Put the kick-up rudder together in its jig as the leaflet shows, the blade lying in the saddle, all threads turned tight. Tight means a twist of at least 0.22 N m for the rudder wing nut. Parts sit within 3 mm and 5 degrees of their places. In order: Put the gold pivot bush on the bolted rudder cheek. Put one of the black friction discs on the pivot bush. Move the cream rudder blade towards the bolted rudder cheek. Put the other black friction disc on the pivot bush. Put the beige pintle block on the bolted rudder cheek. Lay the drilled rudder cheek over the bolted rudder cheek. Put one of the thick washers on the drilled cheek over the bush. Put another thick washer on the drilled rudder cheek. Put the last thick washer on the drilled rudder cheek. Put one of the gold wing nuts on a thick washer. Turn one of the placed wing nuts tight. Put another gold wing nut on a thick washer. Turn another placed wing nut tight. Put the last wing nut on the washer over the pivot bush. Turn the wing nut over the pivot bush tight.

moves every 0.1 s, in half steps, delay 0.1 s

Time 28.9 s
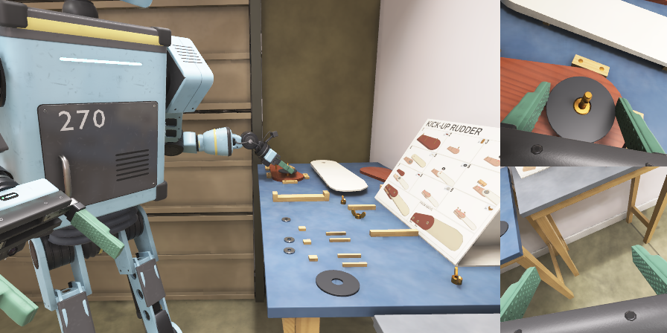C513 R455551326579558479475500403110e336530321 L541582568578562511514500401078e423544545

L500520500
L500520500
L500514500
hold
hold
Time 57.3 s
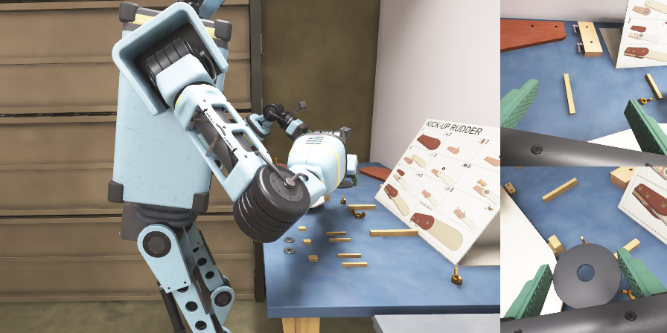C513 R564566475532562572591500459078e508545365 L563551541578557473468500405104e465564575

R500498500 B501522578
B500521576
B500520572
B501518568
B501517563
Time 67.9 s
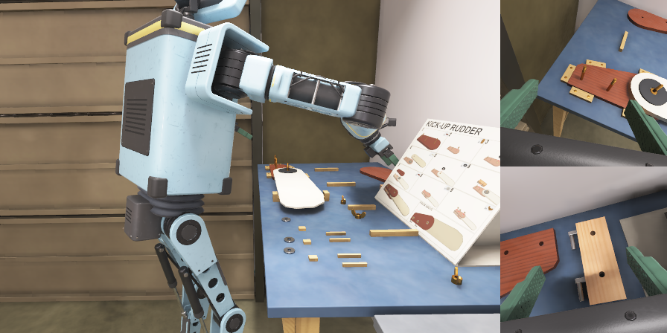C513 R628570516567575498497500400098e572512443 L498551607580557517521500402104e391562584

R529566495e494522519
R519560497e494518519
R509546500
R501532502
R498524501
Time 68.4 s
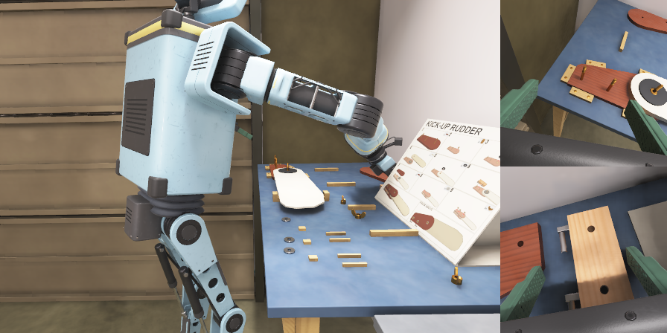C513 R634586515566575498497500400098e570518448 L498551607580557518521500402104e391562584

R499512498
hold
hold
hold
R499500503
R497502504500500500460
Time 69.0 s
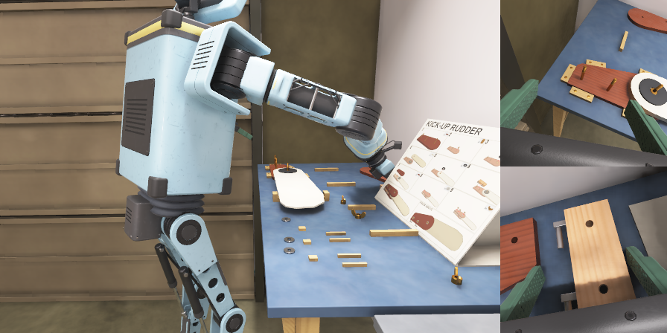C513 R634588515567575498497500400098e570519449 L498551607580557517521500402104e391562584

R497502504500500500460
R498500501500500500460
R500500500500500500460
R500500500500500500462
hold
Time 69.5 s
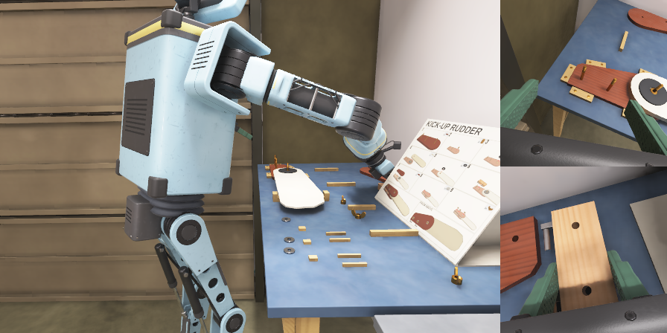C513 R633588515567575498497500400055e570519449 L498551607580557517521500402104e391562584

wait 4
R500466500
R498432501
R497406506
R486406512500498500500
R473426526497486504500
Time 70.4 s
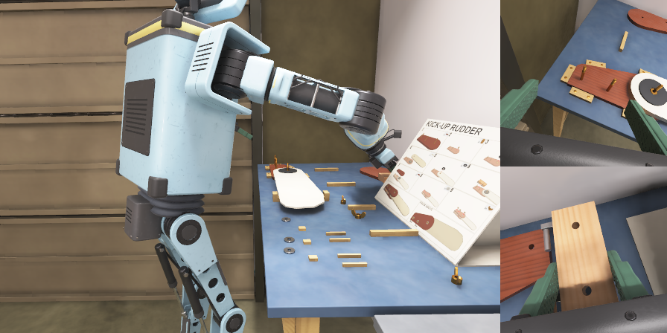C513 R633576516567575498498500400055e571514446 L498551607580557517521500402104e391562584

R461458537496474509500
R451482549495468512500e505482504
R444494555497466511500e503488510
R438500558497464511500e502496512
R437502559498464508500e501500515
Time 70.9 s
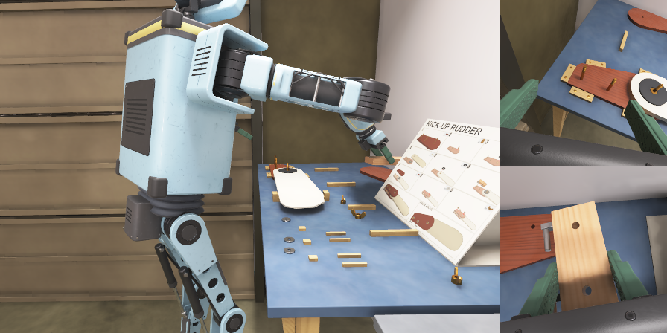C513 R621565527560580511521497402055e573508446 L498551607580557517521500402104e391562584

R437502559499464507500e501500518
R437500559499464507500
R437502559499462507500
R435502560500462504500
R437500559502464504500
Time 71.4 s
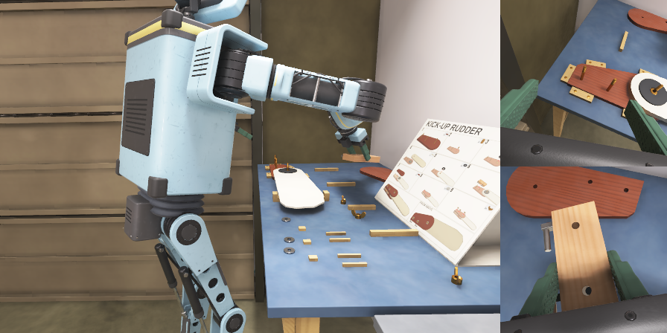C513 R602565544545584529556498417055e573509452 L498551607580557517521500402104e391562584

R437500559502464504500
R437500559504462503500e496498527
R436500558504462500500e497498529
R436500558504464500500
R436502558504464500500
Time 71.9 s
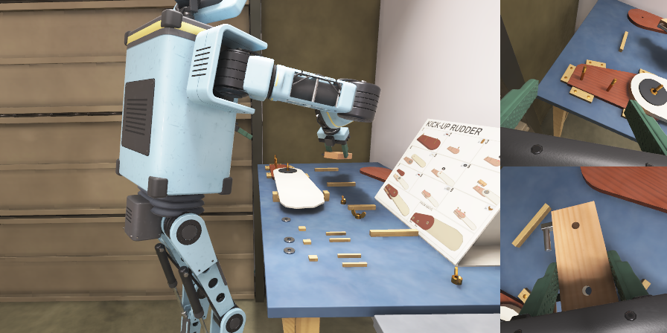C513 R586565559532584544580501440055e572509458 L498551607580557518521500402104e391562584

R437498559506464499500
R436500558508464498500
R435500556510464497500
R436498558510464497500e491502534
R437498557512464496500e490500537
